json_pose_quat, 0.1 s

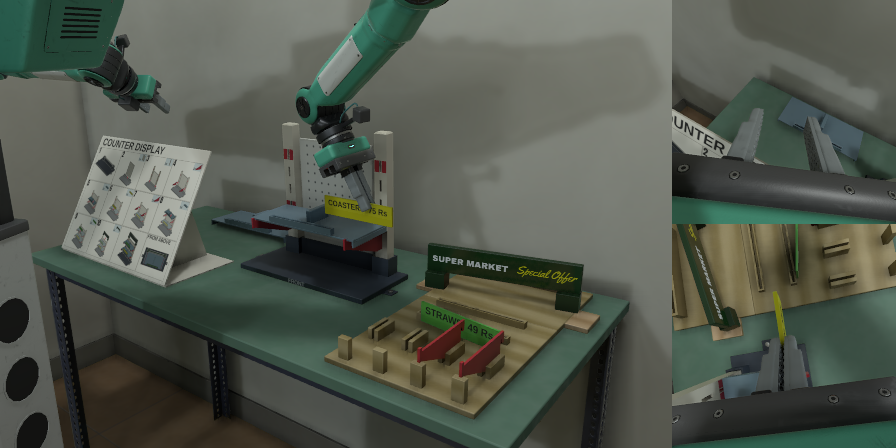R 302 -518 186, -17 -47 -87, -92 39 -3, 2. L 494 37 335, 86 1 -51, 0 -100 -1, 42. Base. Camera -771 -791 478, 91 28 -29, 29 -96 -2
{"right": {"position": [0.302, -0.518, 0.186], "rotation": [0.205, 0.531, -0.808, 0.155], "gripper": 0.002}, "left": {"position": [0.494, 0.037, 0.335], "rotation": [0.005, -0.868, 0.001, -0.497], "gripper": 0.042}, "base": [0.000, 0.000, 0.000]}

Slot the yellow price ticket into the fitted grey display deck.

{"right": {"position": [0.322, -0.462, 0.184], "rotation": [0.204, 0.535, -0.805, 0.155], "gripper": 0.000}}
